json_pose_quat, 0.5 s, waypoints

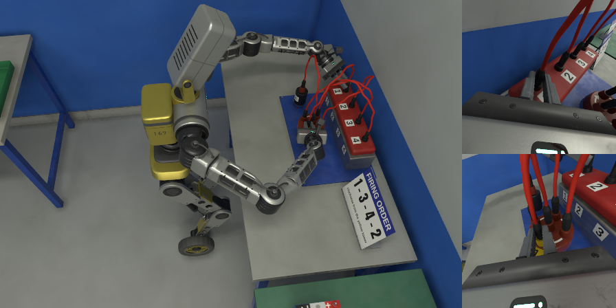R 528 -18 957, 16 90 -42, 99 -17 0, 14. L 733 158 989, 57 -70 -42, -78 -63 0, 17. Base. Camera 106 -910 2168, 6 54 -84, 99 -12 -1
{"right": {"position": [0.528, -0.018, 0.957], "rotation": [0.347, -0.643, -0.543, -0.415], "gripper": 0.014}, "left": {"position": [0.733, 0.158, 0.989], "rotation": [0.231, 0.760, -0.362, 0.488], "gripper": 0.017}, "base": [0.000, 0.000, 0.000]}

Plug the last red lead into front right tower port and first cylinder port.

{"right": {"position": [0.526, -0.025, 0.964], "rotation": [0.349, -0.641, -0.541, -0.418], "gripper": 0.027}, "left": {"position": [0.727, 0.166, 0.995], "gripper": 0.026}}
